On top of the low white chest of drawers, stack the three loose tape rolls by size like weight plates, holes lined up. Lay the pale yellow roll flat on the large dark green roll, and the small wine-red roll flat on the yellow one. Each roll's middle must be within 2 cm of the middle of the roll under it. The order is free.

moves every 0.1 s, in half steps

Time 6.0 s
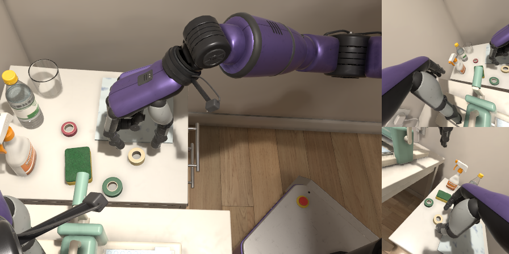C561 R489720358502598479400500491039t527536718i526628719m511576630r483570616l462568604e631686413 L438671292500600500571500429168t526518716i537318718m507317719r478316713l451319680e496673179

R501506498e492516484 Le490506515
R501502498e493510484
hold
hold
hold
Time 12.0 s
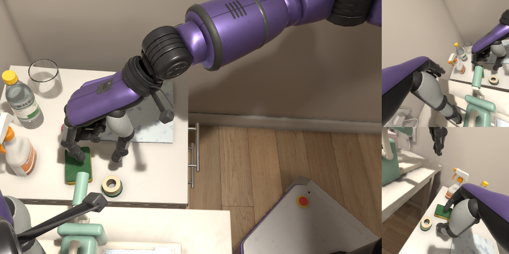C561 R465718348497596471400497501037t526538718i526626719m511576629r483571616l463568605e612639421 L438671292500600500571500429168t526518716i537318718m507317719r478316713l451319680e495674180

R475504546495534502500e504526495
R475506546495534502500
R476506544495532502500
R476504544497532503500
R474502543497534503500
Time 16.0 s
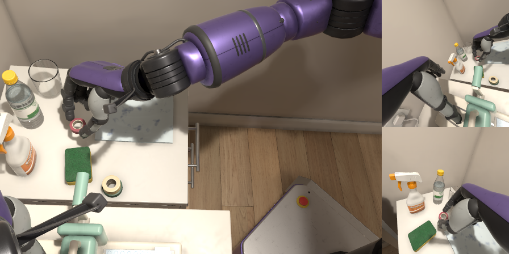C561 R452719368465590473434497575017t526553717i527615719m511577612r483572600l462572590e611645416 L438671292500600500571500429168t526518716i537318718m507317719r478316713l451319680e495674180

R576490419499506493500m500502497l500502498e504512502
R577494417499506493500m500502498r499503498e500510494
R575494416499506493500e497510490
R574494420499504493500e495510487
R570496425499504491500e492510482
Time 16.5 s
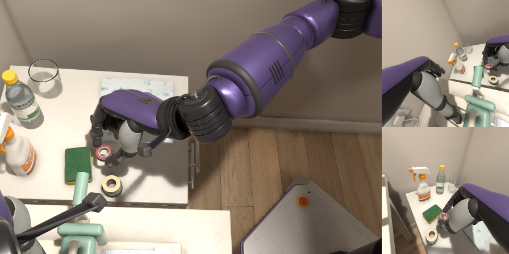C561 R471716348463589475440497580018t526552718i526615719m511579609r482575598l461574589e613647418 L438671292500600500571499429168t526518716i537318718m507317719r478316713l451319680e495674180

R559494434499504491500e491506479
R549494444499502491500e491506479
R532498463499502493500e495506487
R520500478
R511500489
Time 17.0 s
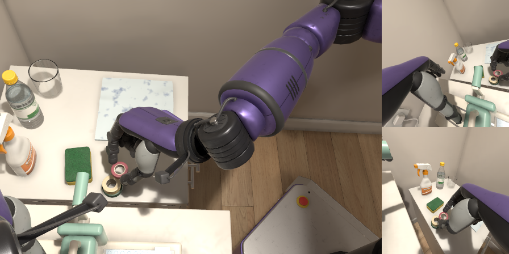C561 R481716338464590476443499582018t526552718i526615719m511579609r482575598l461574589e611648414 L438671292500600500571500429168t526518716i537318718m507317719r478316713l451319680e495674180

hold
Rt500509498i501492498
Rt500506499i501496499
R501500498m500500501r500501500l501499501
R496502494i501495499
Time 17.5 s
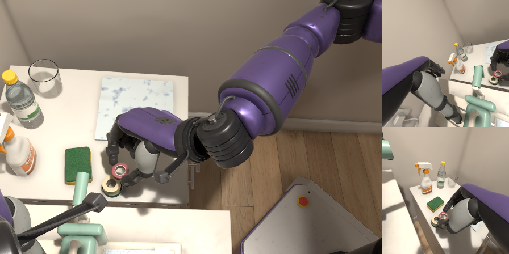C561 R481716337465591476443500582018t526552718i527616719m511579610r482575598l461573589e611648414 L438671292500600500571500429168t526518716i537318718m507317719r478316713l451319680e495674180

R489508489t500505499r500500501
R481516484
R476522479t500506499i500493499
R479526483502500501500t501508498i501492498r500501499
R487524488t501509498i501491498e496512479
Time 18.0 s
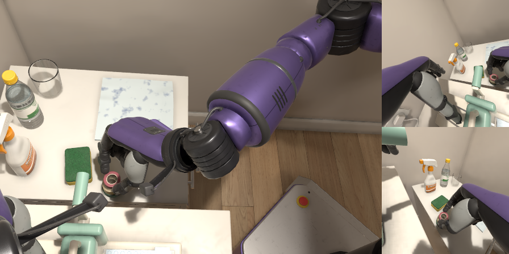C561 R475722333467591476442501582018t526552718i527615719m511579610r483575599l462573590e608650407 L438671292500600499571500429168t526518716i537318718m507317719r478316713l451319680e495674180

R495518496t501511497i501490497
R501510498t501508498i501492498
R503508497t500503500i500497500e505522498
Rt500499500i500501500l500500501e506528496
Rt500497500i500502500l500500501
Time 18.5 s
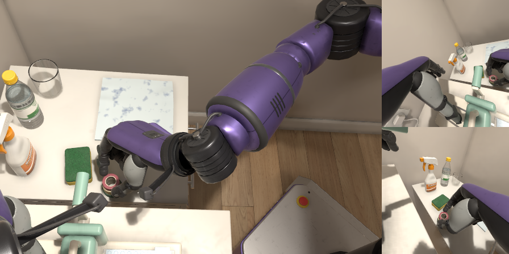C561 R475724333466591476442500582020t526551718i526617719m511579610r483575599l461573590e608653406 L438671292500600500571500429168t526518716i537318718m507317719r478316713l451319680e495674180

Rt500496500i500503500l501500500
Rt500496500i500504500l501500500
Rt500490500i500508500m500496506r500496505l501497506
Ri500505500m500499510r500498505l501498505
Rm500500510r500497511l502496506
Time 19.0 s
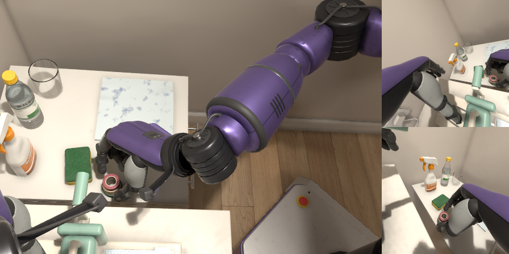C561 R475724333466591476442500582034t526540718i526625719m511577618r483573604l462570595e609653406 L438671292500600500571500429168t526518716i537318718m507317719r478316713l451319680e495674180

Rm500500511l501498507
R504488502m500500504r500500506l501499507
R506476502m500500504r500500504l500501505
R509456506m499500504r500500504l501500503
R514440508t500496500i500503500m499500504l501500502
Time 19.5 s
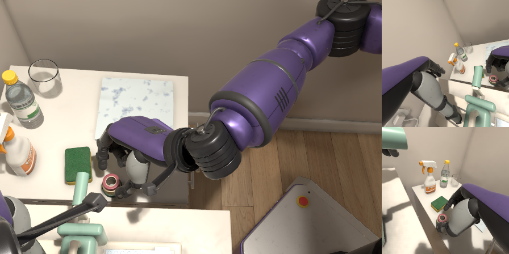C561 R476718334465591476442499582034t526540718i526625719m511576628r483571614l463568604e609652407 L438671292500600500571500429168t526518716i537318718m507317719r478316713l451319680e495674180

R523426514t500488500i500512500m500500503r500499502e505470530
R533420520t500482500i500517500e508466538
R541424526m500500501e514470545
R543436526i500506500e519478544
R538450524t500498500e516482539
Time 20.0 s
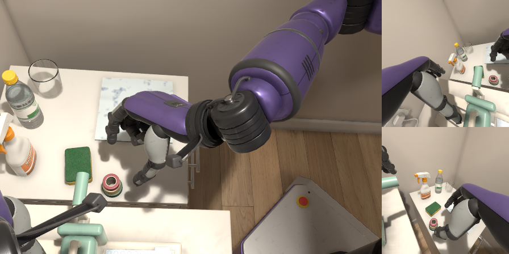C561 R486699340464590476443499582062t526521718i526642719m511576630r483570615l463568604e612643418 L438671292500600500571500429168t526518716i537318718m507317719r478316713l451319680e495674180

R531462519e512468535
R521474511e507462526
R511482509e504468517
R506490502e501484507
hold
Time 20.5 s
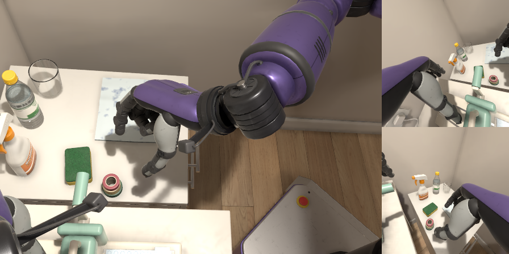C561 R490694343465591476442500582062t526521718i526642719m511576630r483570615l463568604e613635424 L438671292500600500571500429168t526518716i537318718m507317719r478316713l451319680e495674180

hold
hold
R503498499
hold
hold
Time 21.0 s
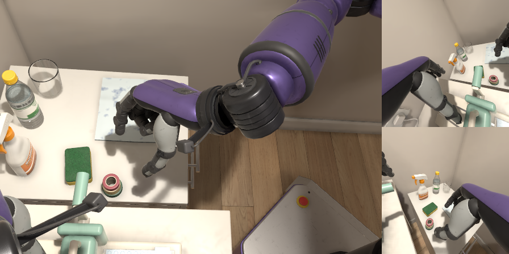C561 R490694343466591476442500582062t526521718i526642719m511576630r483570615l463568604e613635424 L438671292500600500571500429168t526518716i537318718m507317719r478316713l451319680e495674180

hold
hold
hold
hold
hold
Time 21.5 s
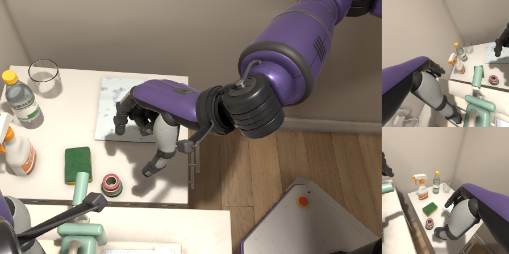C561 R490694343466591476442500582062t526521718i526642719m511576630r483570615l463568604e613635424 L438671292500600500571500429168t526518716i537318718m507317719r478316713l451319680e495674180

hold
hold
hold
hold
hold
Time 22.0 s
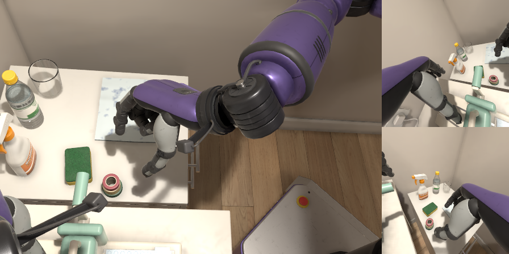C561 R490694343466591476442500582062t526521718i526642719m511576630r483570615l463568604e613635424 L438671292500600500571500429168t526518716i537318718m507317719r478316713l451319680e495674180

done
